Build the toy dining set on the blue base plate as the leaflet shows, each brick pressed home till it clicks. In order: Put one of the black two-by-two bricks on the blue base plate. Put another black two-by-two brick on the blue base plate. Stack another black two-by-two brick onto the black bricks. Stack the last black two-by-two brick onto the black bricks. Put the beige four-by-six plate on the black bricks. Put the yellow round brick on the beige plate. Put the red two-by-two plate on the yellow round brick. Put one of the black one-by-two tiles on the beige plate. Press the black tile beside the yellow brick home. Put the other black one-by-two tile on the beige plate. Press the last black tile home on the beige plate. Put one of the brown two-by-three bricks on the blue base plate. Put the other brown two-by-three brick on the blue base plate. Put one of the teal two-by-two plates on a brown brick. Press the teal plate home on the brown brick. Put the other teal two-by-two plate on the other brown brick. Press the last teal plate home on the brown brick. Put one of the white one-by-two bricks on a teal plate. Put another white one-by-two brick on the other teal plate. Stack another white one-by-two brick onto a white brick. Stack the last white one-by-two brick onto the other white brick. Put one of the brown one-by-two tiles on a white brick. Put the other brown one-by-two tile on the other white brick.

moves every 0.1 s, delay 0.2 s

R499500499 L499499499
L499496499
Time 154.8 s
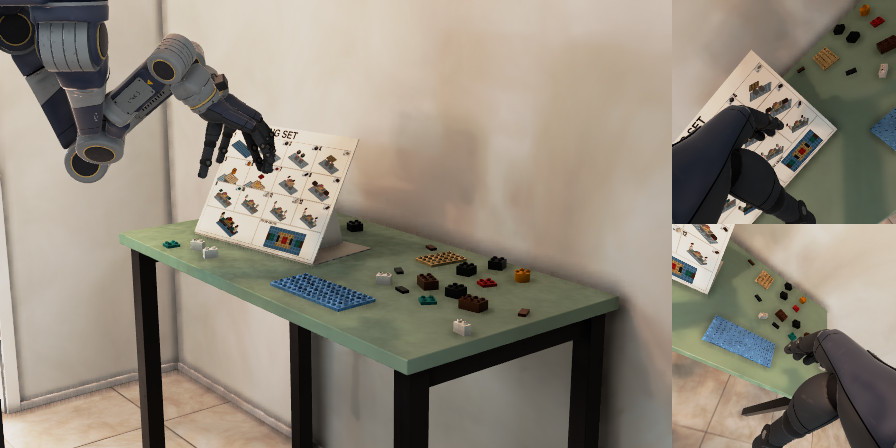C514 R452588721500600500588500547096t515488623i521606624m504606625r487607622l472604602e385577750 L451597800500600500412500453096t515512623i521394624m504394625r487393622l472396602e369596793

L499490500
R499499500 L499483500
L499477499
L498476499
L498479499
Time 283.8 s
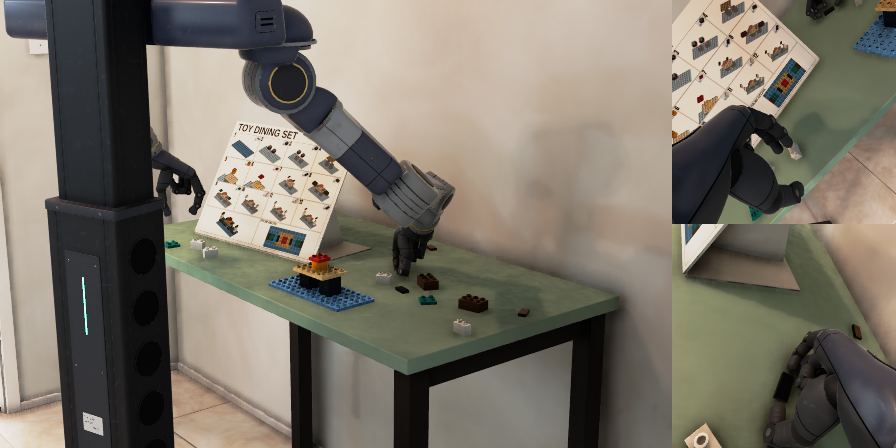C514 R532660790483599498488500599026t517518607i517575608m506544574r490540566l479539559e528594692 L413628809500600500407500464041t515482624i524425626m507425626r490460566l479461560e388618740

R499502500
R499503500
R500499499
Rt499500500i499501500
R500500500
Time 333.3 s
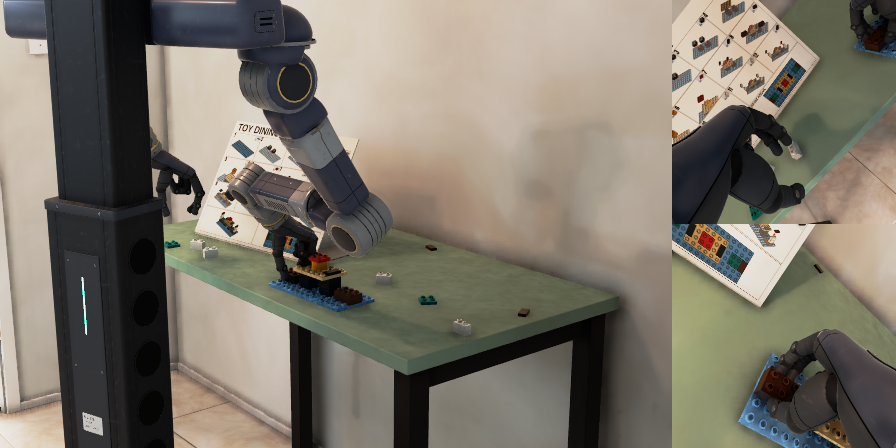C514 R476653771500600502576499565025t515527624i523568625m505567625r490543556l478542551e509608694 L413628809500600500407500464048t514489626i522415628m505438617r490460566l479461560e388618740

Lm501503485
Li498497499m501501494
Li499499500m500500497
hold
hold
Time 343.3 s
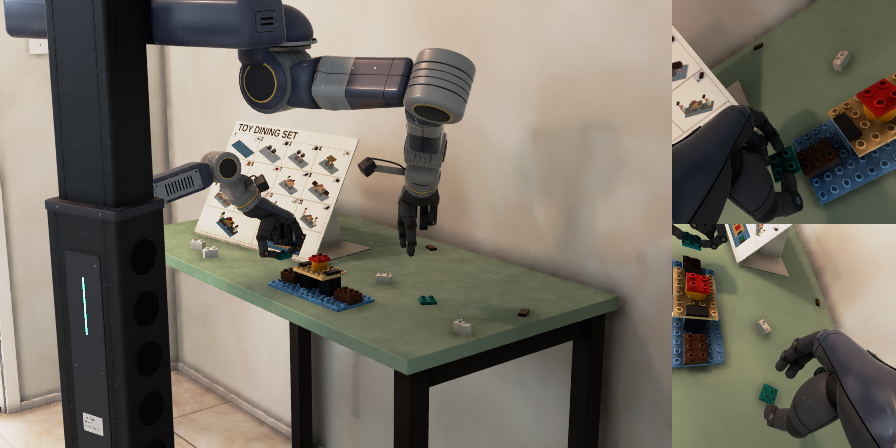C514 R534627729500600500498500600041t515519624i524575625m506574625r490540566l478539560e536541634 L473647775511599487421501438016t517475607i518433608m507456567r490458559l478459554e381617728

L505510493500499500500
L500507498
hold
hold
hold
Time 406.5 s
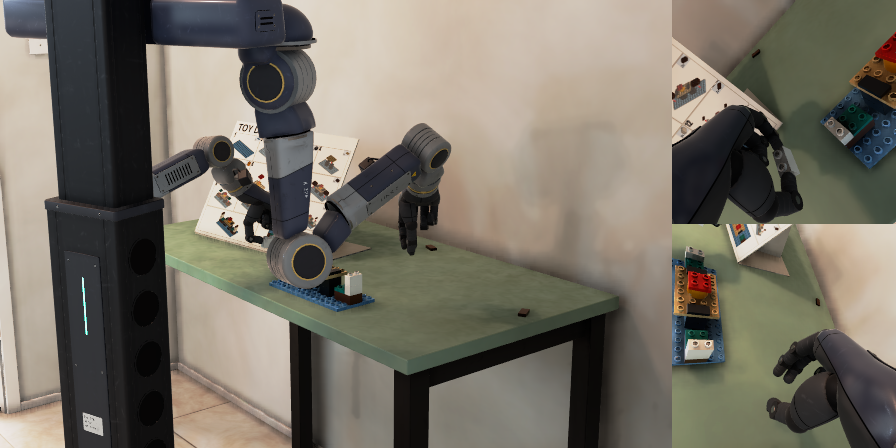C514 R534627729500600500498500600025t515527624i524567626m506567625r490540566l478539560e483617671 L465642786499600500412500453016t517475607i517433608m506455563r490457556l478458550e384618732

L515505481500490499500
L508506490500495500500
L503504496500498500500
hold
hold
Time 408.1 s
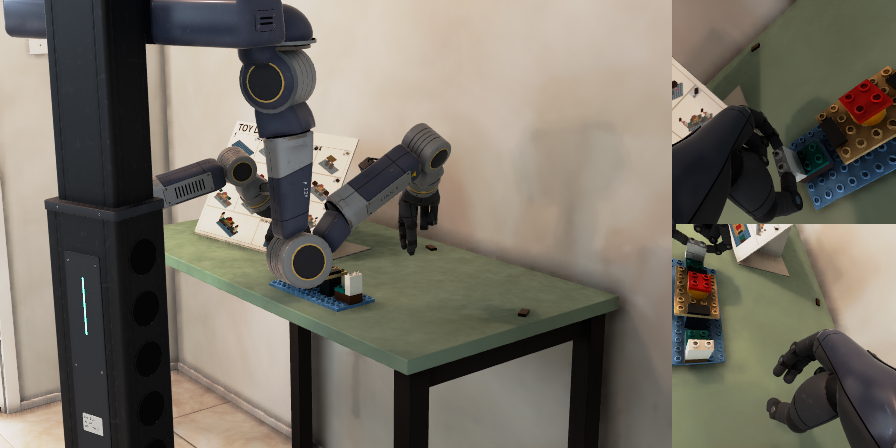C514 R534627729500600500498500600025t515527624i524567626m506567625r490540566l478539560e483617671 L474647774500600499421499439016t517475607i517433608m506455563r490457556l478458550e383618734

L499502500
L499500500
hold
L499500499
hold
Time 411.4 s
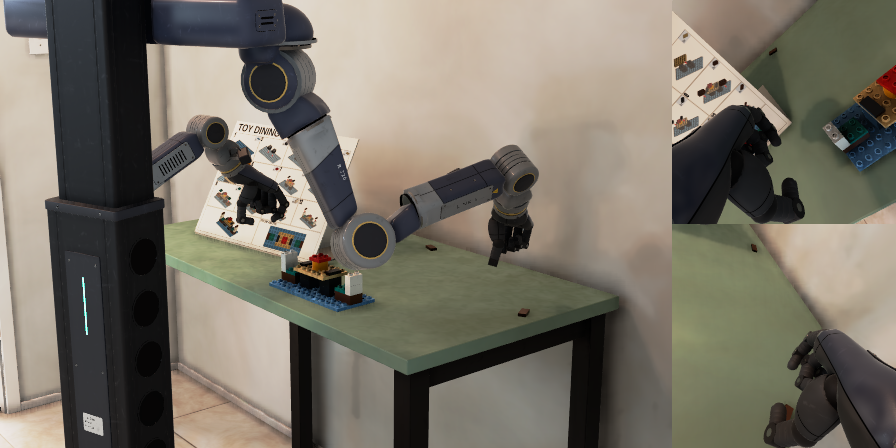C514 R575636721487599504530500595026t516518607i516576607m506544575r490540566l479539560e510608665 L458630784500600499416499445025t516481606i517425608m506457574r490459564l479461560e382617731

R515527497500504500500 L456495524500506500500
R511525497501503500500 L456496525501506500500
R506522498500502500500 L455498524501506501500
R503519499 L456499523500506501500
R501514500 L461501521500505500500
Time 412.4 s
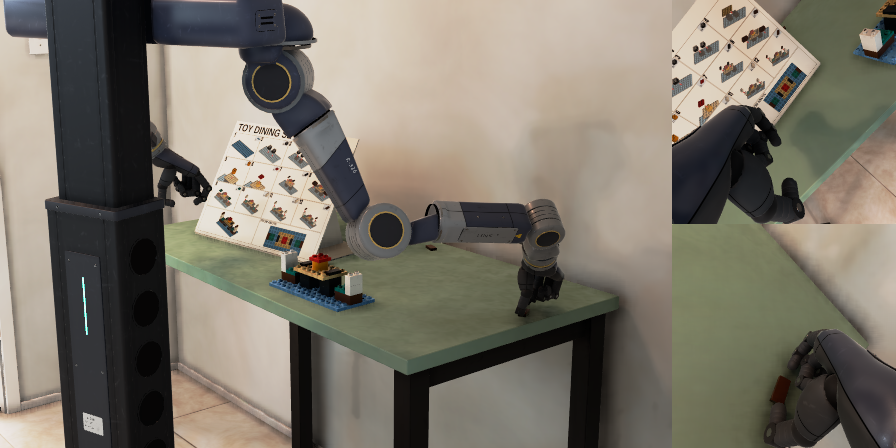C514 R587658719484599506539500592026t516518607i516576607m506544575r490540566l479539560e515605667 L415627808501600500407501463025t516481606i517425608m506457574r490460566l479461560e390618739

hold
hold
R499500500501501500500
R498501499
R498502498500501500500
R499503499
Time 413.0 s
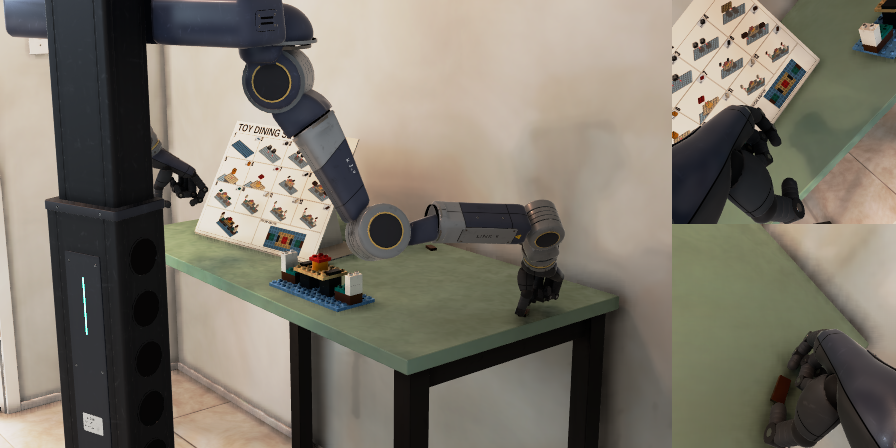C514 R587658719484598507540500592026t516518607i516576607m506544575r490540566l479539560e515606667 L414627809500600500407500464025t516481606i517425608m506457574r490460566l479461560e390617740

R499503500
R499502500
R499501499
R499501499
R499502499
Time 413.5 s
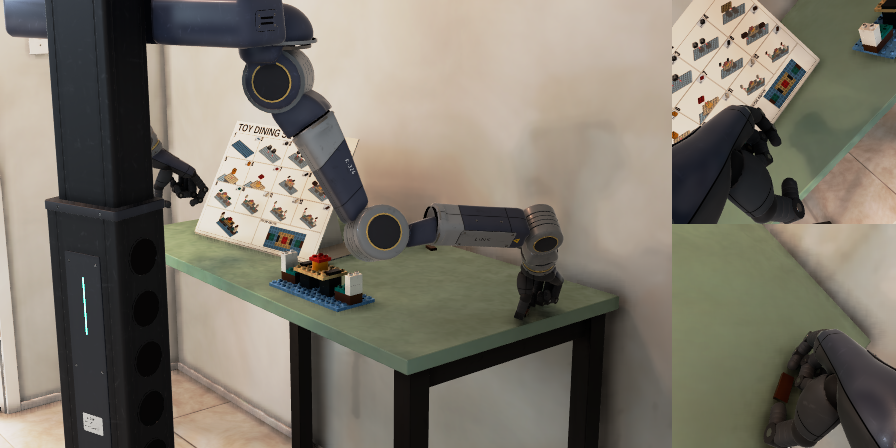C514 R587660719484598507540500592026t516518607i516576607m506544575r490540566l479539560e515606668 L414627809500600500407500464025t516481606i517425608m506457574r490460566l479461560e390617740

R499503500
R499504500
R499499500
hold
hold
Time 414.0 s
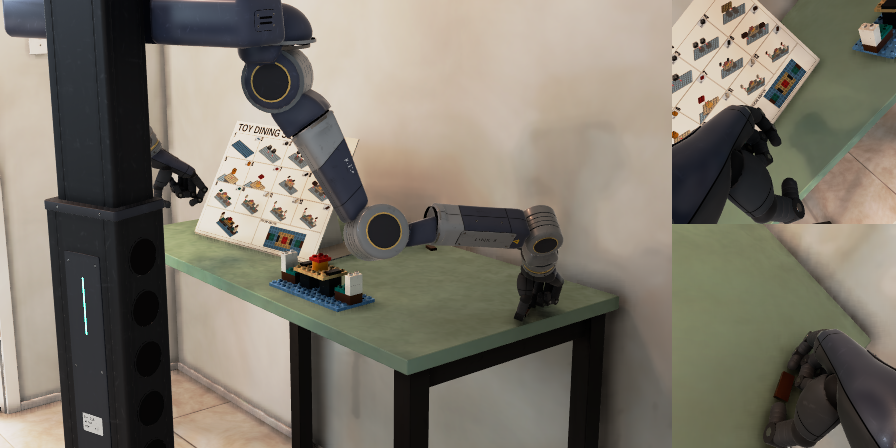C514 R587660719484599507540500592026t516519606i516576607m506544575r490540566l479539560e515605668 L413627809501600500407500464025t516481606i517425608m506457574r490460566l479461560e390617740

hold
hold
R499500499
Rt501505500i501495500
hold
hold
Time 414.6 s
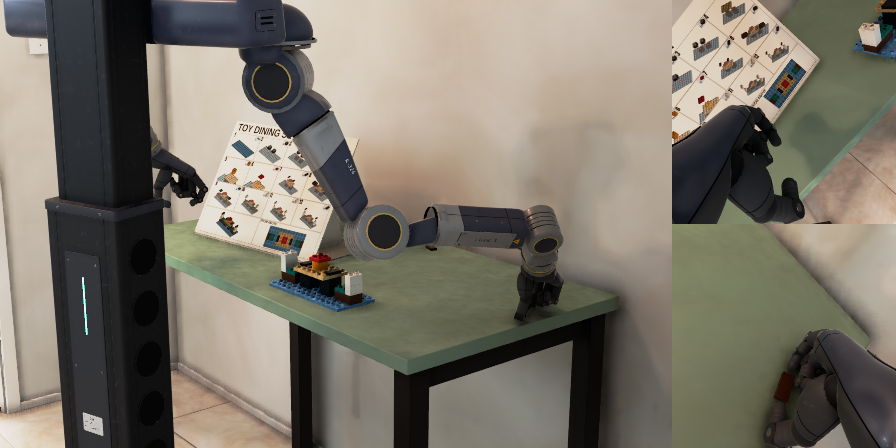C514 R587660719484598507540500592026t516519606i516575607m506544575r490540566l479539560e515606668 L413627809500600500407500464025t516481606i517425608m506457574r490460566l479461560e390617740

Ri500496500
Ri500496500
Rt500502500i500496500
Rt500503500i500496500
Rt499500500i500500501
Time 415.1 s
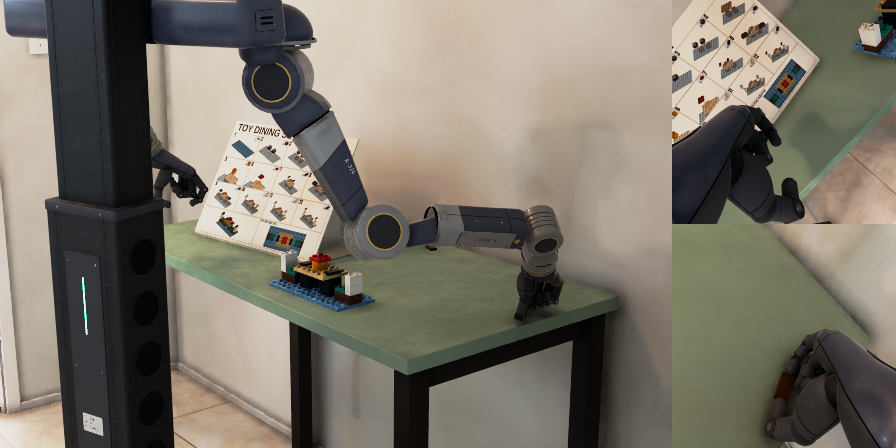C514 R587660719484598507540500592017t517524606i517567608m506543575r490540566l479539560e515606668 L414627809500600500407500464025t516481606i517425608m506457574r490460566l479461560e390617740

Rt500502499i500498499m500500498r500500499l500500499
Rm500500497r500500497l500500497
Rt500503499i500496498m500500497
Rm500500497r500500497l500500497
Rm500500497r500500497
Ri501496499m500500497r500500497l500501498
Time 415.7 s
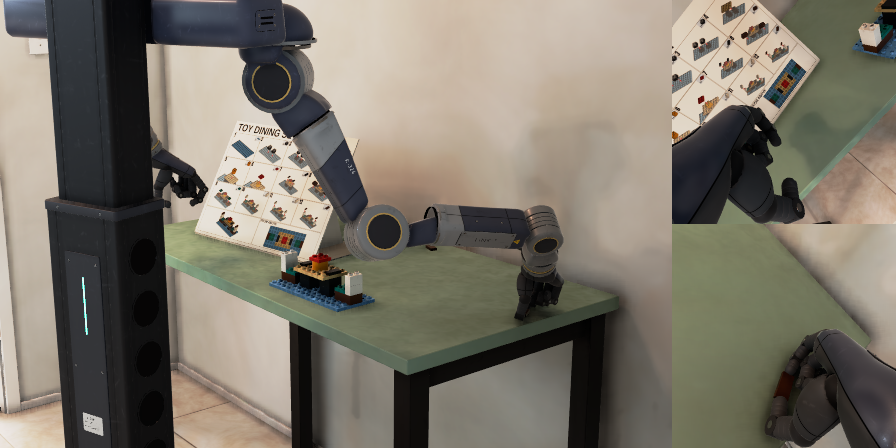C514 R587660719484598507540500592016t517525606i517567607m506543572r490540563l479539557e515606668 L414627809500600500407500464025t516481606i517425608m506457574r490460566l479461560e390617740

Rm500500497r500501498
R499498500
R499494500m500501498r500501499l500501499
R498488501
R496481503
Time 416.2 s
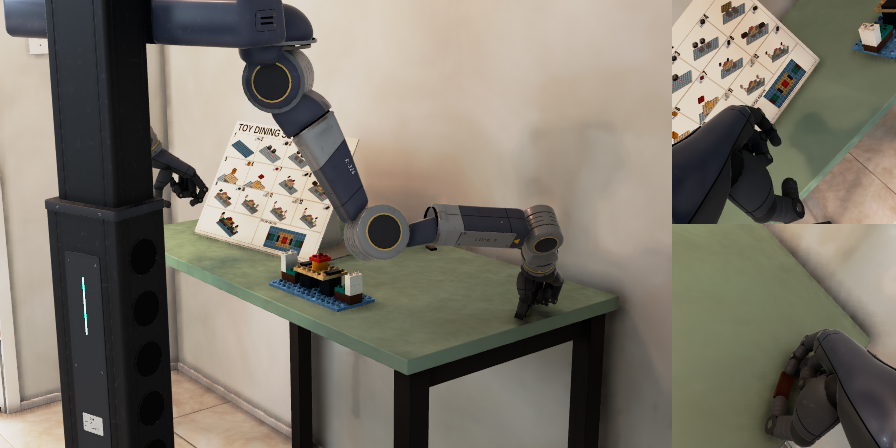C514 R587660719484598507540500592016t517525606i518567608m506544567r490541560l479540555e515606668 L414627809500600500407500464025t516481606i517425608m506457574r490460566l479461560e390617740

R491476509500501500500
R481474519500503500500
R472475528500504500500
R465479533500505500500
R461484534500506500500
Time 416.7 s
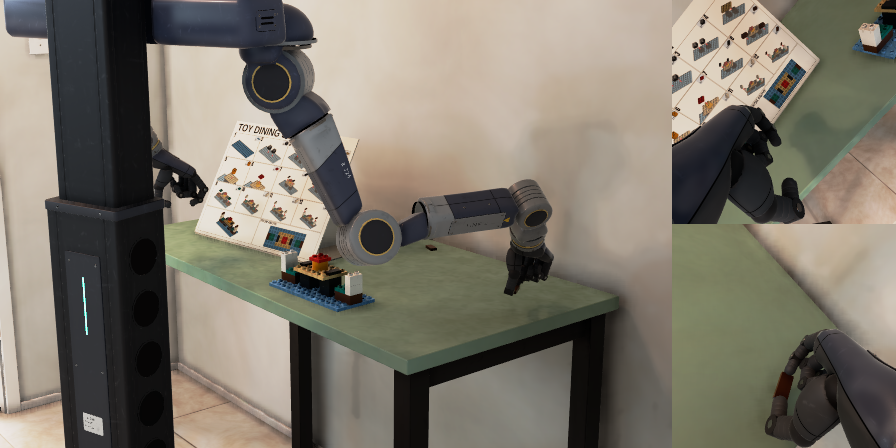C514 R581649725485599508543500590016t517525606i518567608m506545566r490541560l478541554e511608668 L414627809500600500407500464025t516481606i517425608m506457574r490460566l479461560e390617740

R459488533501506500500
R457491531501505501500
R456492530500505501500
R455493528500506500500
R454495527500506500500
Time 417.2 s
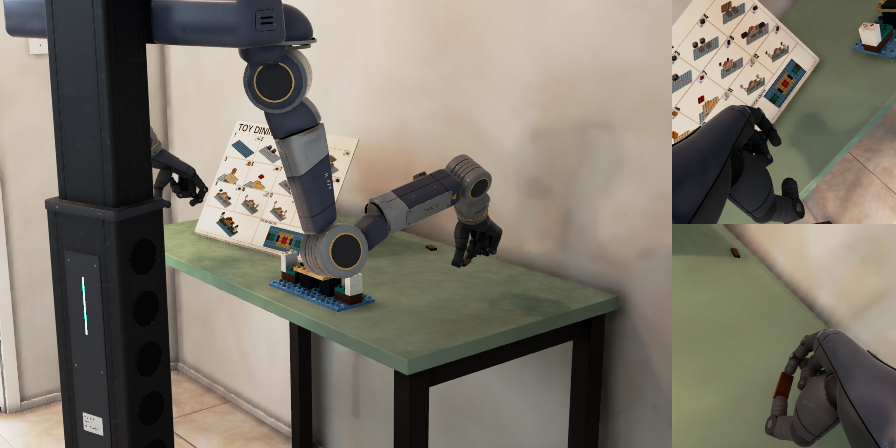C514 R559641744485598509552500585016t517525606i518567608m506545566r490541560l478541554e497614672 L413627809500600500407500464025t516481606i517425608m506457574r490460566l479461560e390617740

R453496525500506500500
R452497523500506500500
R452497522500506500500
R451498521500506501500
R450499519501506501500
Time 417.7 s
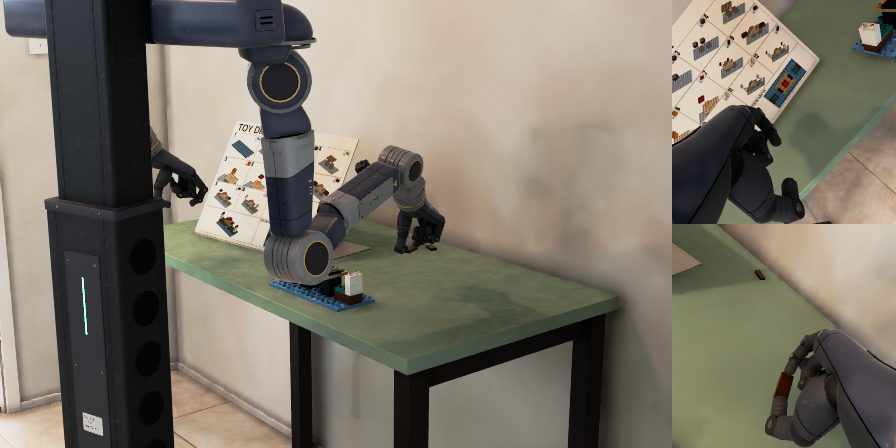C514 R534639759487599511562500578016t517525606i518567608m506545566r490541560l478541554e482617675 L413627809500600500407500464025t516481606i517425608m506457574r490460566l479461560e390617740

R449499517501505500500
R449499515500505500500
R449500513500506500500
R448500511500506500500
R448501509500506501500
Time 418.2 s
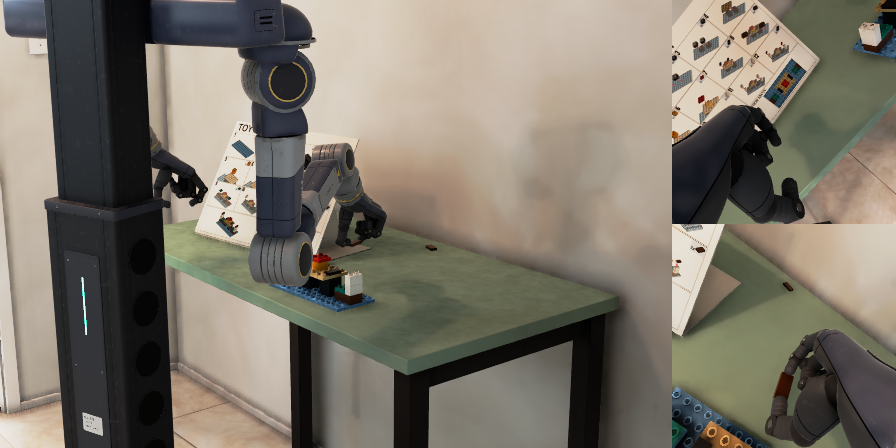C514 R506638769488598513570499571016t517525606i518567608m506545566r490541560l478541554e475618673 L413627809500600500407500464025t516481606i517425608m506457574r490460566l479461560e390617740

R450502507500506501500e524499513
R455503504500505500500e526498517
R466504502500504500500
R478506500500503501500
R488506499
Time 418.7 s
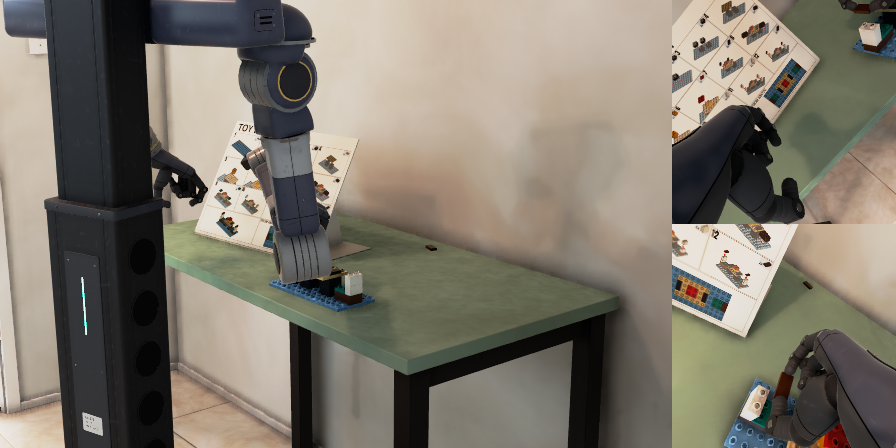C514 R479640774490599514577499564016t517525606i518567608m506545566r490541560l478541554e484617678 L413628810500600500407500464025t516481606i517425608m506457574r490460566l479461560e390617740

hold
hold
hold
hold
R501500499500501504500
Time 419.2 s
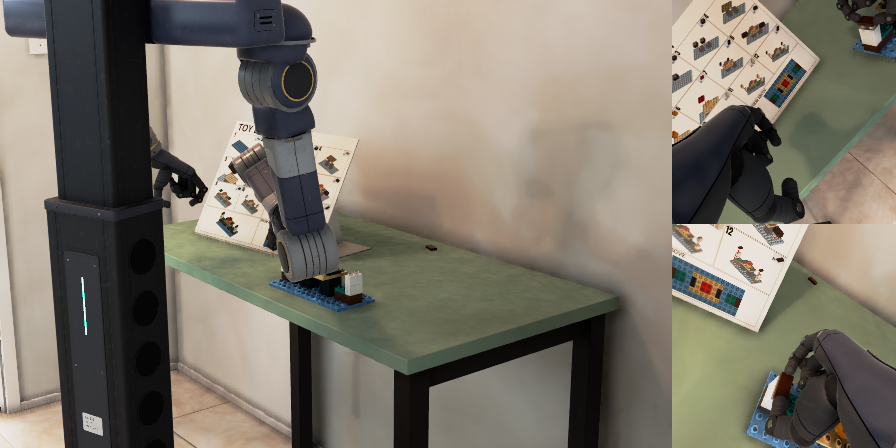C514 R474642774489598514579500562016t517525606i518567608m506545566r490541560l478541554e486617680 L413627809500600500407500464025t516481606i517425608m506457574r490460566l479461560e390617740

R502500499501502507500t501504499i501494498r500501499
R501501499t501507498i501492497m500500499r499501498l500500499
R500502499m500500498l500501498
R500503499500500500500t501508497i501491496m500500497r500501498
R500503499t500507497i501492497r500501498l500501498
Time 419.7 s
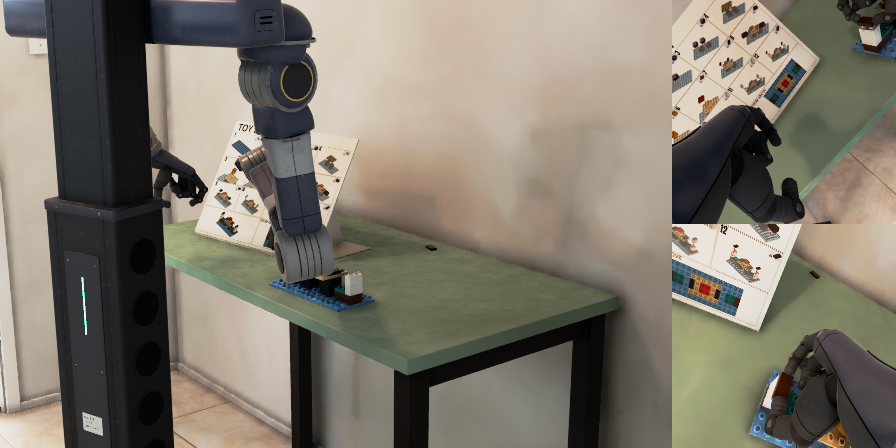C514 R474642774483597515580504560016t518525607i518567608m506545566r490542558l478541553e485617679 L413627809500600500407500464025t516481606i517425608m506457574r490460566l479461560e390617740

R500504499t500504498i501494498
R500505499i501495499l501500500
R500506499m500500501r500500501
R500506499t500505498i501494498
R500505499i501493497m500501500r500500499
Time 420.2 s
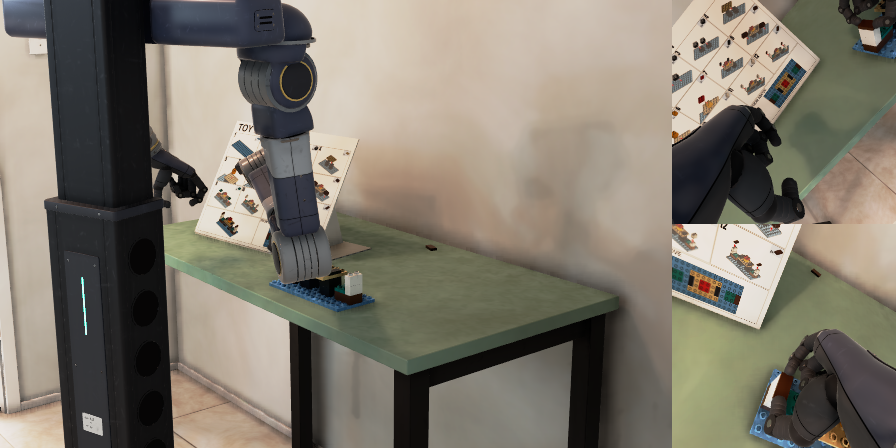C514 R474644774483597515580504561016t518525607i518567608m506545563r490543556l478542551e484617678 L413627809501600500407500464025t516481606i517425608m506457574r490460566l479461560e390617740

Rt500506499i501492497r500500499
R500502499t500507499i501491497l500500499
R500500499t500508498
R500500499i501490496m500500499
hold
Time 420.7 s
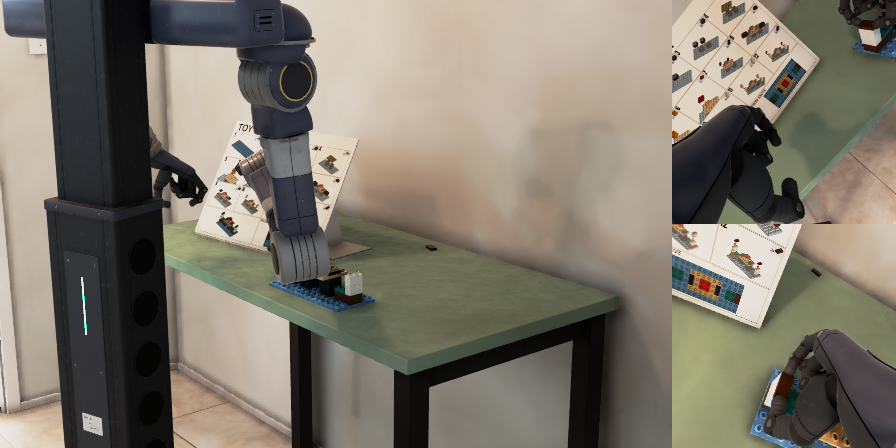C514 R474644774483597515579504561016t518525607i517567608m506545563r490543556l478542551e483617678 L413628810500600500407500464025t516481606i517425608m506457574r490460566l479461560e390617740

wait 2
Rt500504499i501495498
Rt499500500i500499500
Rt500498500i500502500
Rt500497500i500503500
Rt499495501i499504500
Rt499496500i499506500m500499503r500499502l500499501
Rm500499506r500498504l501497503
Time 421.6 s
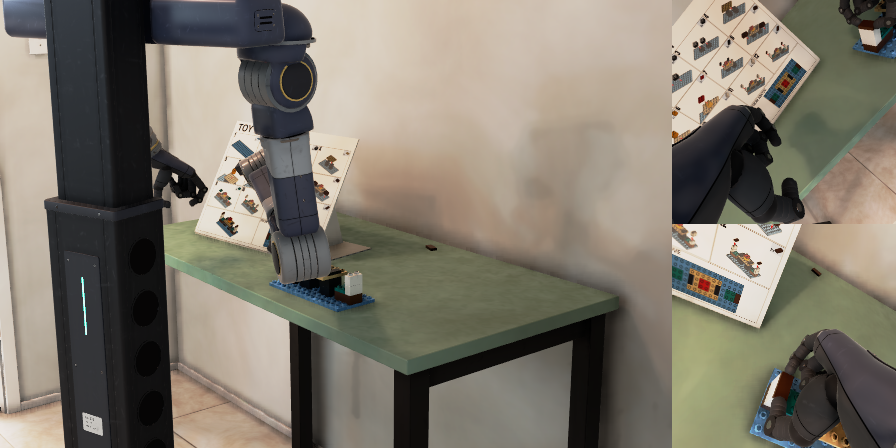C514 R474644774483597515580505560019t518523607i517569608m506545562r490543556l478542551e483617678 L413628810500600500407500464025t516481606i517425608m506457574r490460566l479461560e390617740

Rr500499503l501498505
R500499499m500500506r500499506
Rm500500505r500499505l500500502
R500496499t499500500m500499505r500499505l500500502
R500491499r500500502
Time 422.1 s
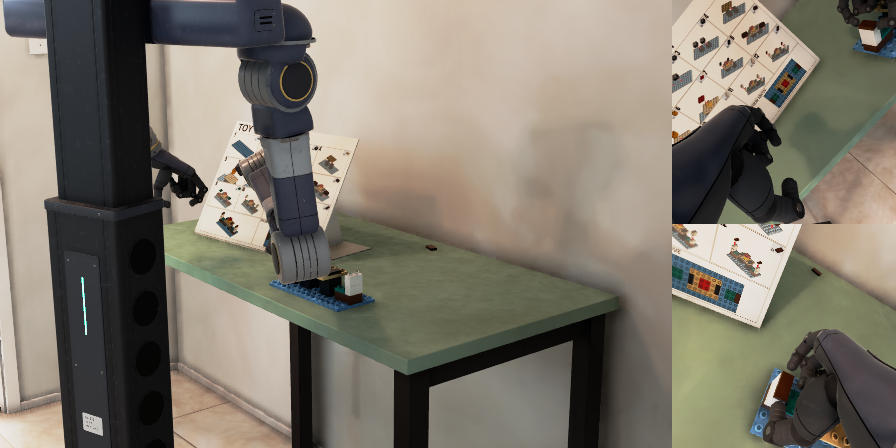C514 R474644774483597515580504560025t517519607i516575608m506544569r490541561l479539555e483617678 L413627810500600500407500464025t516481606i517425608m506457574r490460566l479461560e390617740

R500484499r500500502l500500502
R500477499
R500476499l500500502
R499479499
R499485498
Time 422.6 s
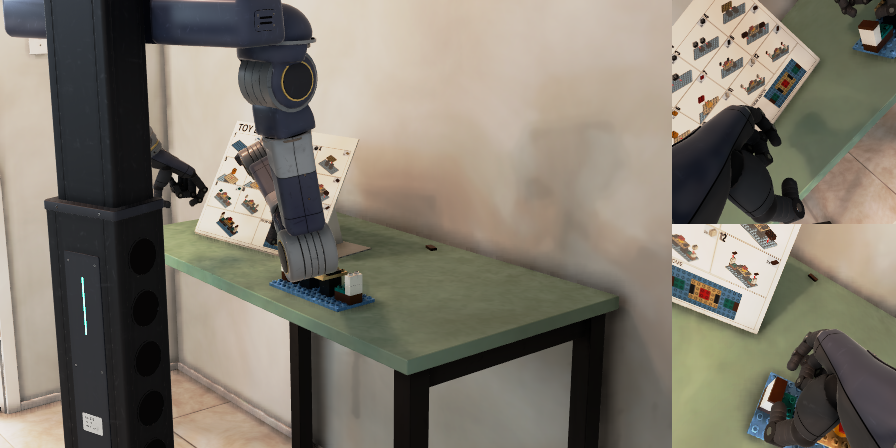C514 R474636774483597515579504561025t516519607i516575608m506543574r490540566l478539558e488616683 L413627810500600500407500464025t516481606i517425608m506457574r490460566l479461560e390617740

hold
hold
R500500499
hold
B504498504
B514491514
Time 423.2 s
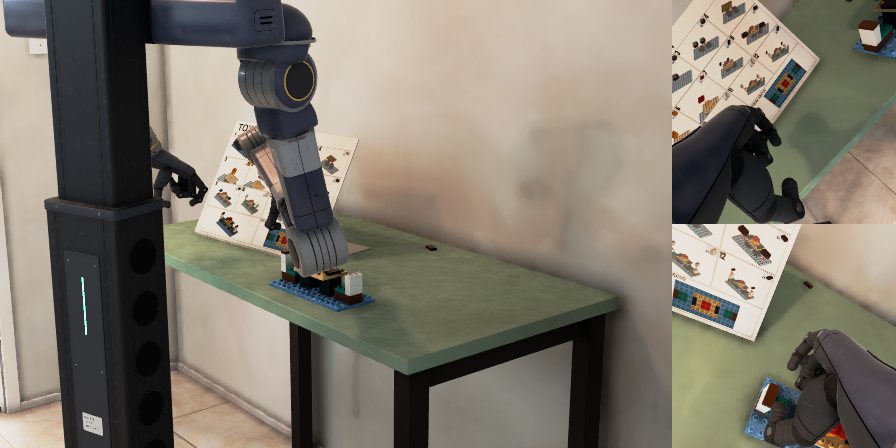C514 R474631774483597515580504560025t516519607i516575608m506543574r490540566l478539559e490616685 L413627809500600500407500464025t516481606i517425608m506457574r490460566l479461560e390617740

B527484525
B535479533
B535479532
B526484524
B512493511
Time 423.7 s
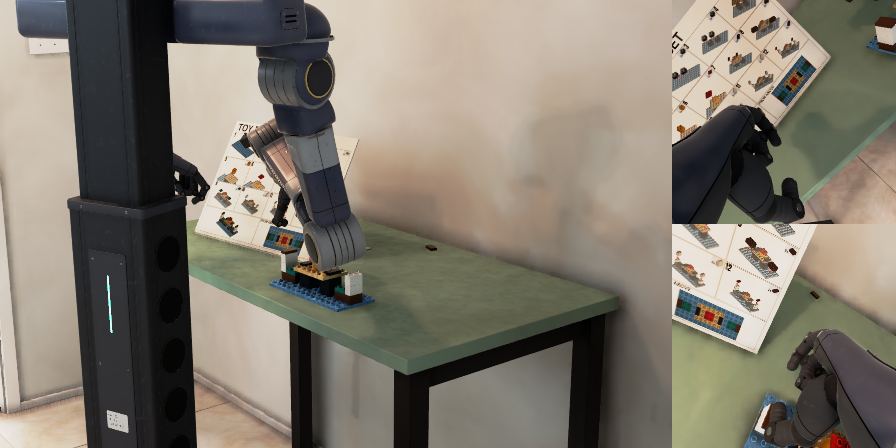C514 R479631782483597514575504566025t516519607i516575608m506543574r490540566l478539559e501616695 L415627814501600500410501457025t516481606i517425608m506457574r490460566l479461560e397617743

hold
hold
hold
hold
hold
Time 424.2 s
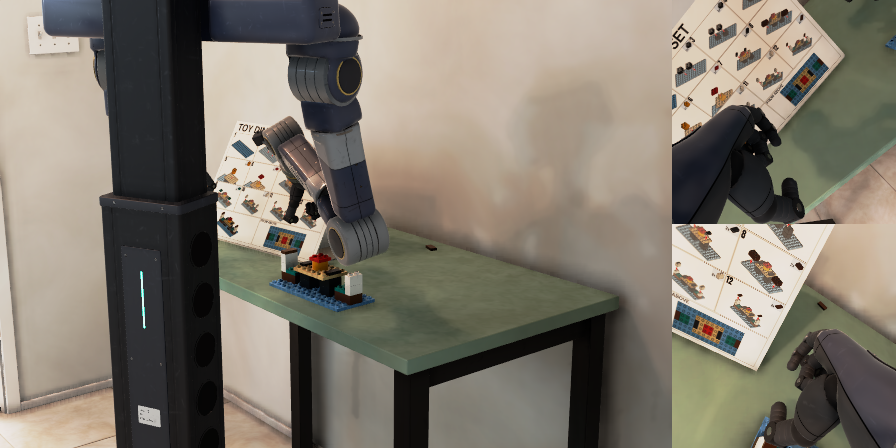C514 R481631788482597513572504569025t516519607i516575608m506543574r490540566l478539559e508616702 L417627816501600500411501453025t516481606i517425608m506457574r490460566l479461560e402617745

hold
hold
hold
hold
R506498504499497499500t500499500
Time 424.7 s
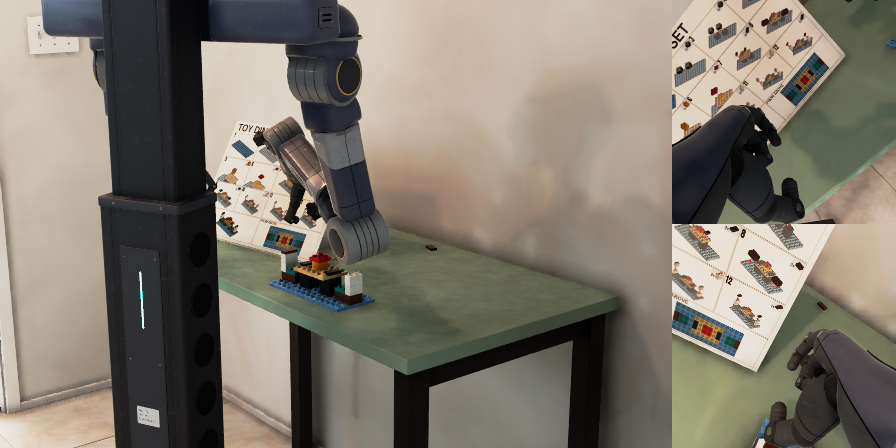C514 R482631789482597513572504569025t516519607i516575608m506543574r490540566l478539559e508616702 L418628817500600500411500454025t516481606i517425608m506457574r490460566l479461560e402617746

R514496509498494498500
R523496515498490496500
R530497520497487495500
R534499523496485494500
R536500524496484493500
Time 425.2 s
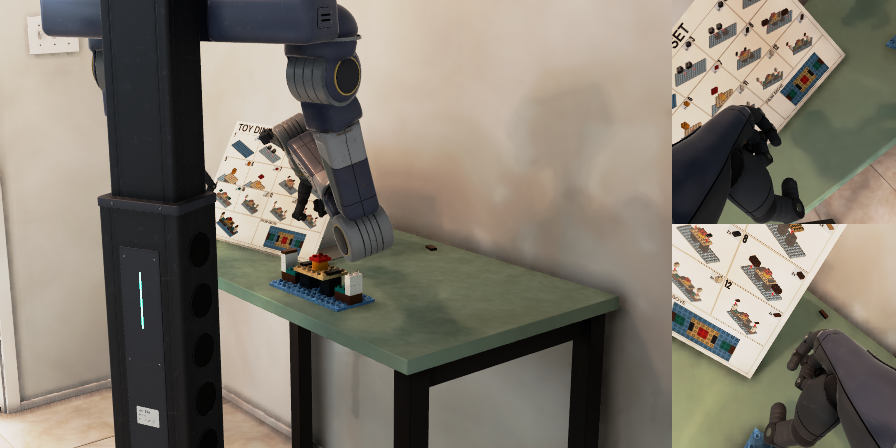C514 R488630793484598509566504575026t516518607i516575608m506543574r490540566l478539559e511614705 L418628817500600500411500454025t516481606i517425608m506457574r490460566l479461560e402617745

R537501525497484493500e526487514
R536502525498483493500e526485513
R536503524498483492500e523485512
R536504524499484492500e521485511
R536505524500484492500
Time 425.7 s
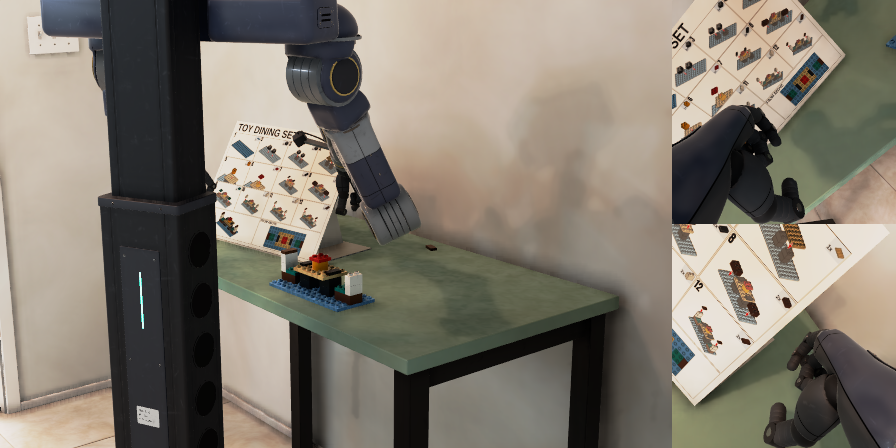C514 R510631807497600498537503593026t516518607i516575608m506543574r490540566l478539559e527606715 L418627817500600500411500454025t516481606i517425608m506457574r490460566l479461560e402617745

R536507523500483492500
R536509523500483492500
R536511524501484492500
R536513524501484492500
R535516523502483492500
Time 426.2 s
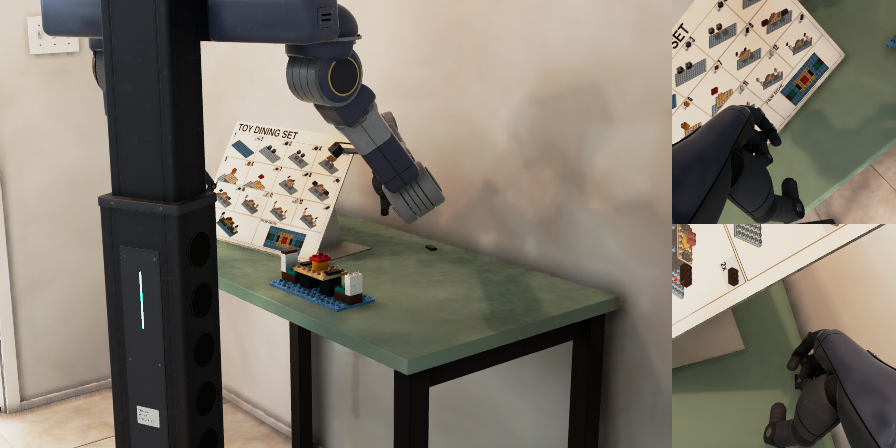C514 R530635820512599497509502600026t516518607i516575608m506543574r490540566l478539559e535599720 L418627817500600500411500454025t516481606i517425608m506457574r490460566l479461560e402617745

R534522522502483492500
R532528521502484492500
R525531516503488494500
R517532510503492496500
R508526504
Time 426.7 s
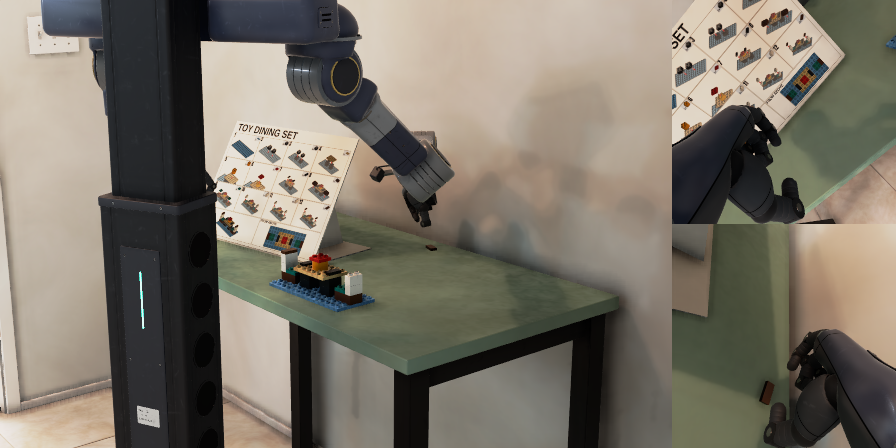C514 R550646833527596505478501598026t516518607i516575608m506543574r490540566l478539559e539590729 L418627817500600500411500454025t516481606i517425608m506457574r490460566l479461560e402617745

R501517501
R499508499
hold
hold
R499500499500499500500
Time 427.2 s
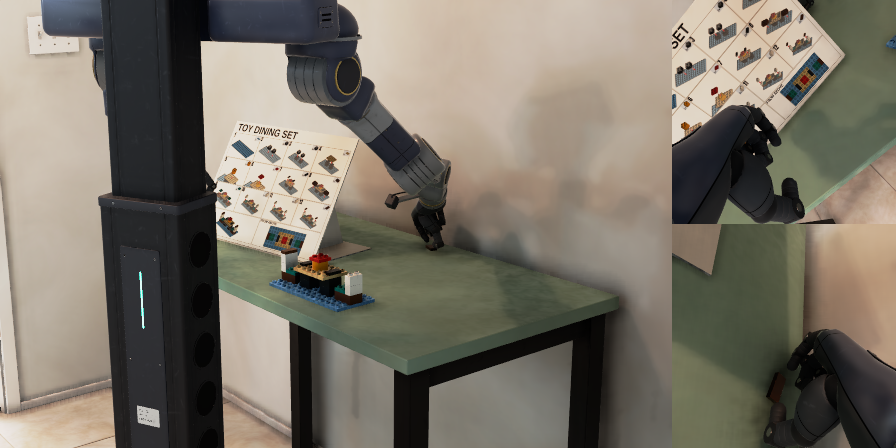C514 R555658837529595509471500596026t516518607i516575608m506543574r490540566l478539559e535590734 L418627817500600500411500454025t516481606i517425608m506457574r490460566l479461560e402617745

R499501498
R500502498500499499500
R500503498
R499503498
R499503498
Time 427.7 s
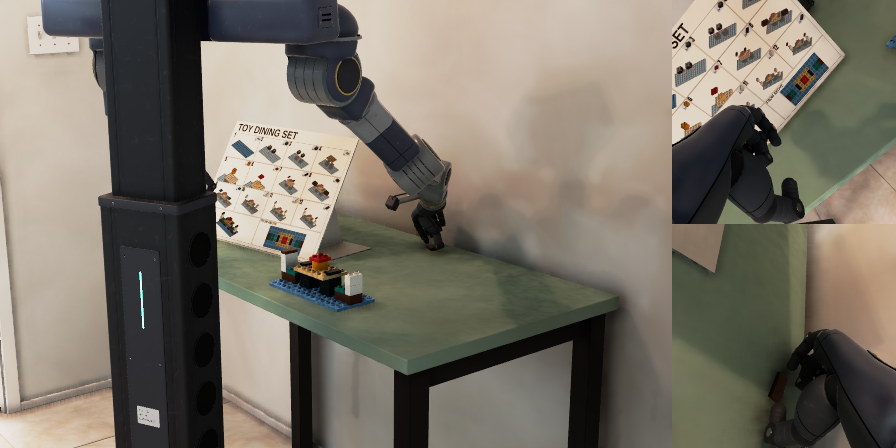C514 R555659836530595509470500595026t516518607i516575608m506543574r490540566l478539559e535590734 L418627817500600500411500454025t516481606i517425608m506457574r490460566l479461560e402617745

hold
R499502499
R499503499i500501500
R499503498i500501500
R499504498
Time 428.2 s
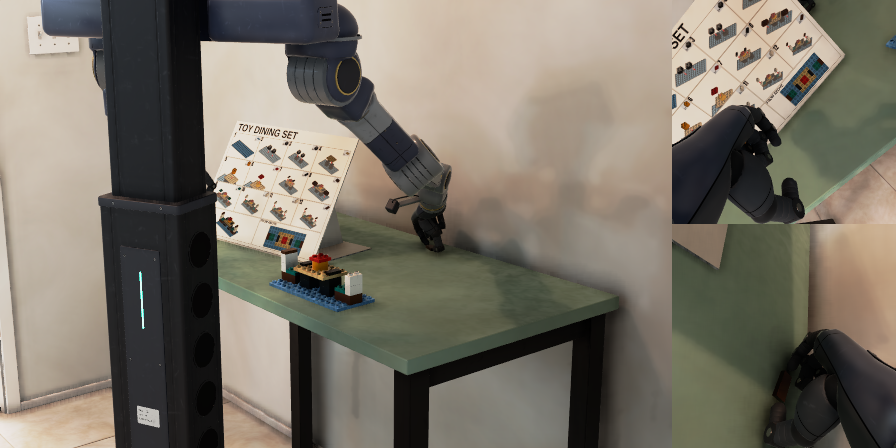C514 R555660836530595510470500595025t516518607i516574607m506543574r490540566l478539559e535590734 L418627817500600500411500454025t516481606i517425608m506457574r490460566l479461560e402617745

R499499499i500502501
hold
hold
hold
hold
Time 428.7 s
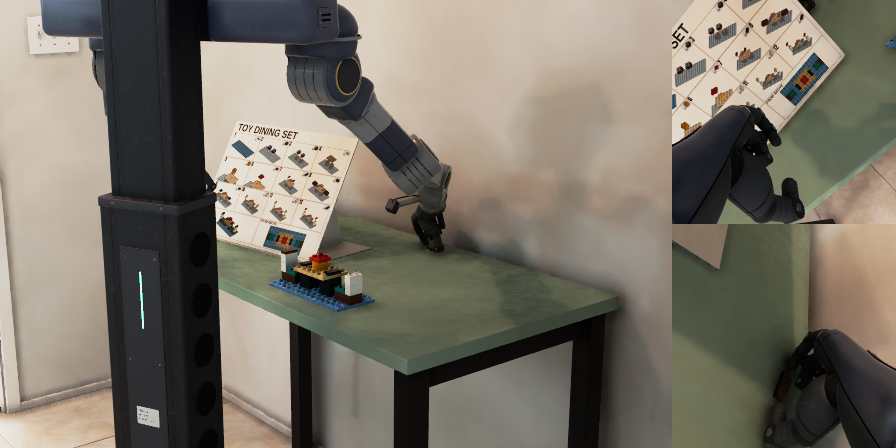C514 R555660836530595509470500595026t516518607i517575607m506543574r490540566l478539559e535590734 L418628817500600500411500454025t516481606i517425608m506457574r490460566l479461560e402617745

hold
R500500498t501505500i500496501
Ri500495500
hold
Ri500495500
Ri501495500
Rt500502500
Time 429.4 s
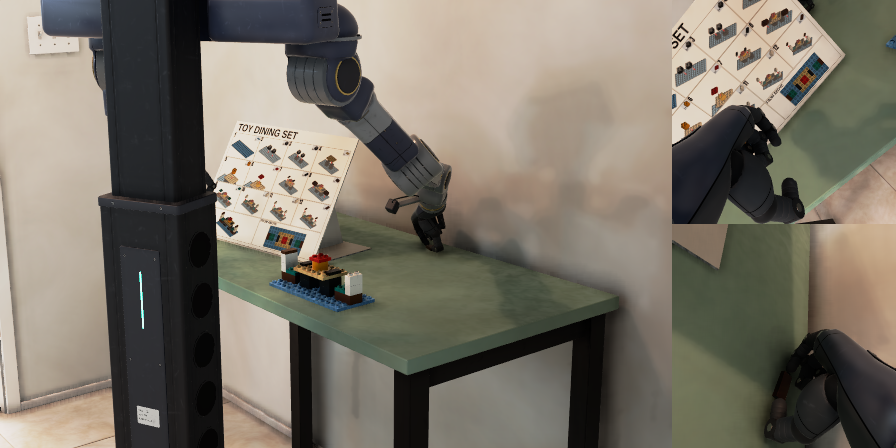C514 R555660836530595510470500595019t517523607i517571607m506543574r490540566l478539559e535590734 L418627817500600500411500454025t516481606i517425608m506457574r490460566l479461560e402617745

Rt500503500i500495501
Rt500500499i500499500
Rt500501499i500498499m500500498r500500498l501500499
Rt500502499m500500497r500500497l501500497
Rt500503499i500497499m500500497
Rm500500497r500500497l500500497
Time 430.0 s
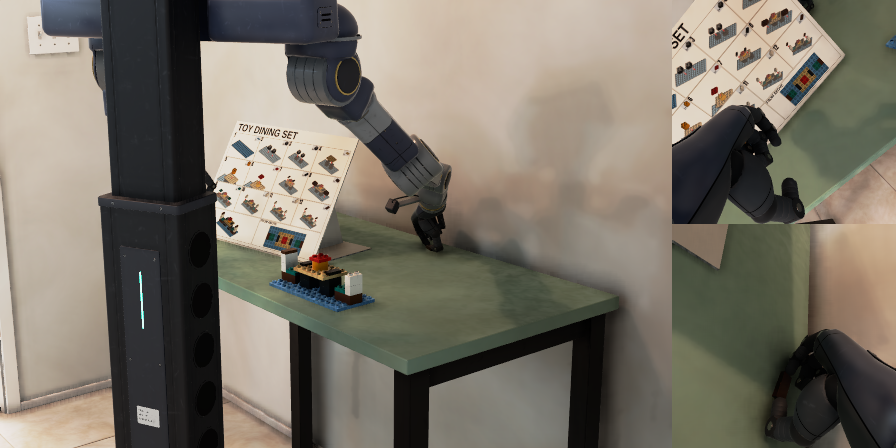C514 R555660836530595509470500595016t517524606i517567607m506543573r490540565l479539559e535590734 L418627817500600500411500454025t516481606i517425608m506457574r490460566l479461560e402617745

Rm500500497r500500497
Rm500500497r500500497l500501498
hold
R499497499m500501498r500501498l500501499
R499493499
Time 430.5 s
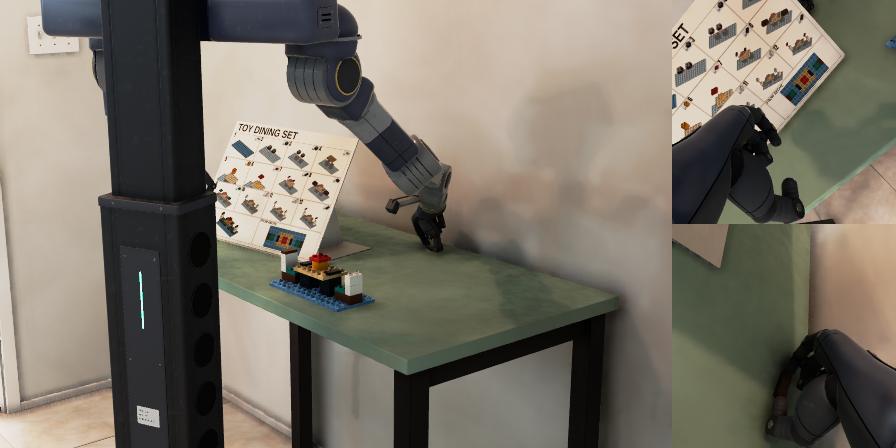C514 R555660836530595509470500595016t517525606i517567607m506543568r490540561l479540555e535590734 L418627817500600500411500454025t516481606i517425608m506457574r490460566l479461560e402617745

R499487498500499500500t500501499r499502499
R498482494500497501500m500500501r499501500
R494479486500493501500r500500501
R490479476499488502500l501500501
R487481470499485503500
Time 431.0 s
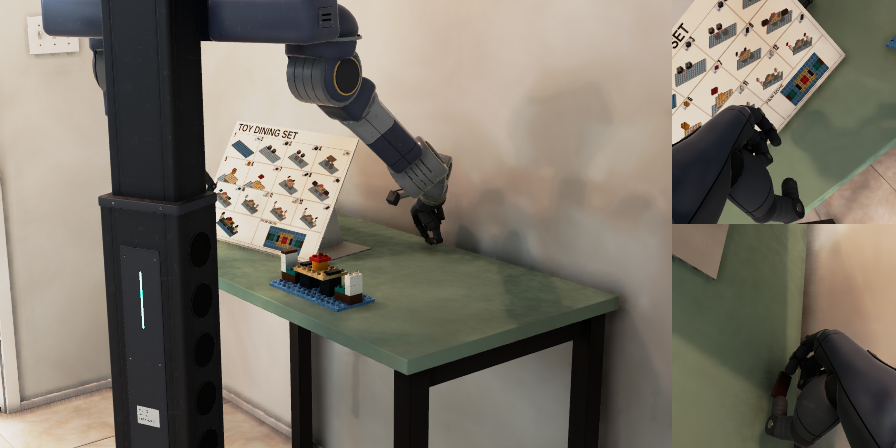C514 R555654835529595510466500594016t517525606i517567608m506544567r490542559l478541554e537590732 L418627817500600500411500454025t516481606i517425608m506457574r490460566l479461560e402617745

R485484467499483503500
R485487466498482503500
R485490466497482503500e506504479
R485492466497482502500e505503480
R485493466498482502500i501496499l500500499e503504482
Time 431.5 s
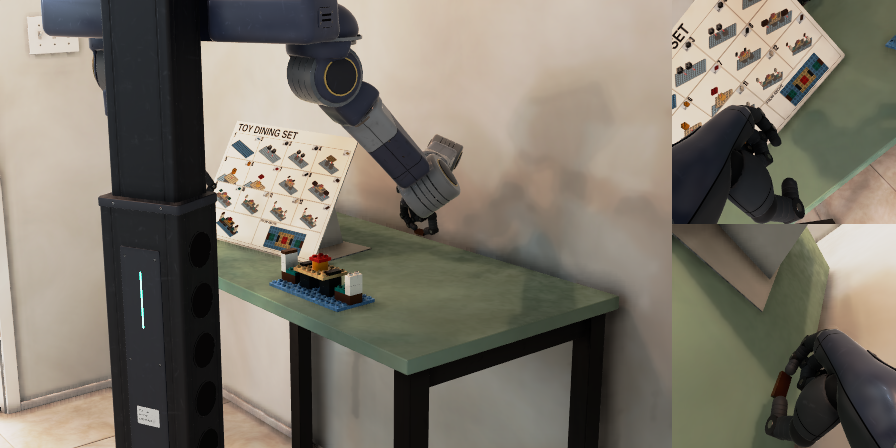C514 R547645818521597516440500580016t517525606i517567608m506544567r490541560l479541555e541596716 L418627817500600500411500454025t516481606i517425608m506457574r490460566l479461560e402617745

R485494466498482503500m500500499r500501499
R484495466497481503500
R485495466497481502500
R485495467497482502500
R484496467496482501500
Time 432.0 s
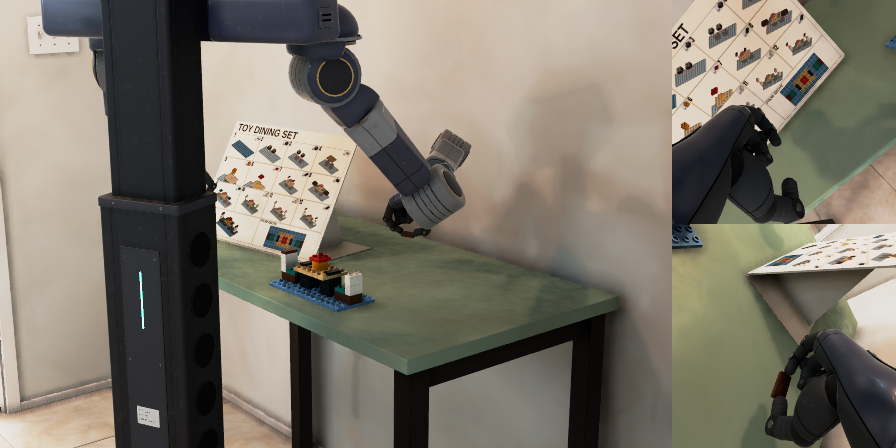C514 R538642799511598518416500554016t517525606i518567608m506544567r490542559l479541554e542599705 L418627817500600500411500454025t516481606i517425608m506457574r490460566l479461560e402617745

R484497466496482501500e502500489
R484497466497482502500e502499489
R485497467497482501500
R485498467496482501500
R485498467496482501500
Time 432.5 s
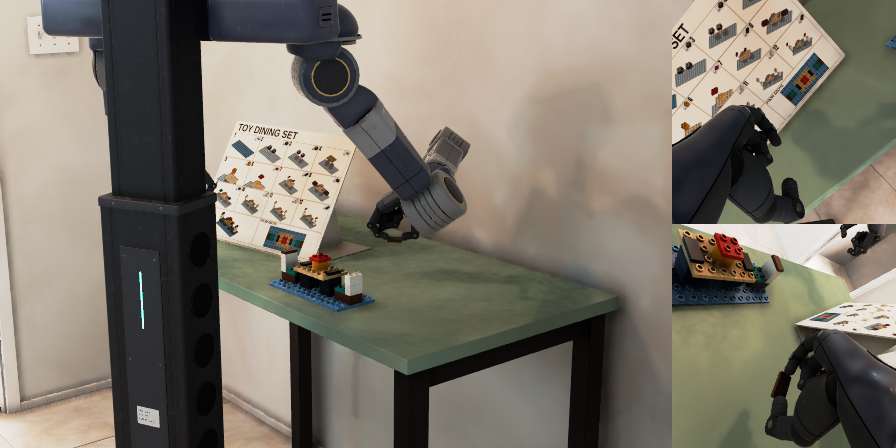C514 R529640781504599515403500523016t517525606i518567608m506544567r490542559l479541554e542600698 L418627817500600500411500454025t516481606i517425608m506457574r490460566l479461560e402617745

R484498467496482500500
R484499467497482500500
R485499467497482500500e504497489
R485499467496482500500e514489488
R485499467496483499500e518484488
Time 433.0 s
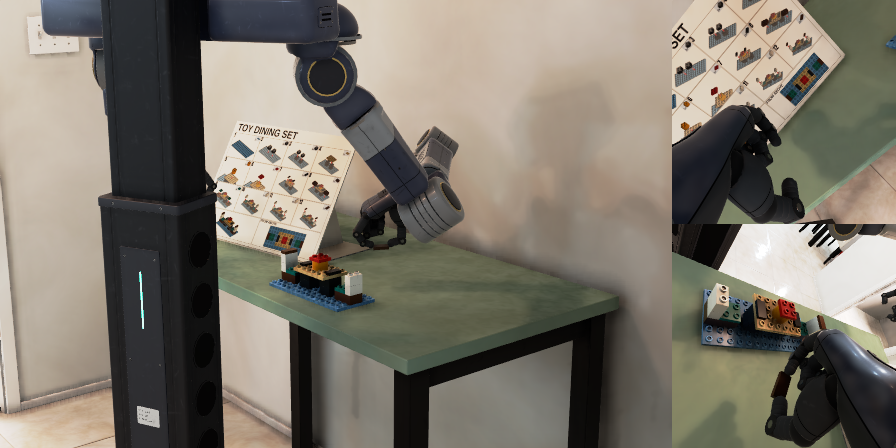C514 R520639763499599510401500488016t517525606i518567608m506544567r490542559l479541554e540602692 L418628817500600500411500454025t516481606i517425608m506457574r490460566l479461560e402617745

R484499467497483499500e519481489
R484500467497482499500e520479492
R484501467497482499500e521477495
R485501470497484499500e519478498
R487501473497486500500e513484500
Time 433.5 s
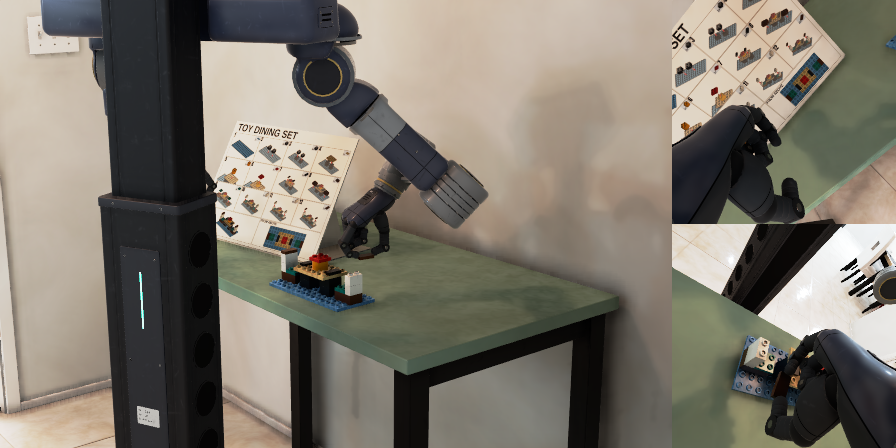C514 R512639745499600504411501455016t517525606i518567608m506544567r490542559l479541554e549593685 L418627817500600500411500454025t516481606i517425608m506457574r490460566l479461560e402617745

R490503479498489500500t500501500e505493500
R494505488499494499500i500497499
R497505494500497500500m500500501
Rr500499501l500500501
hold
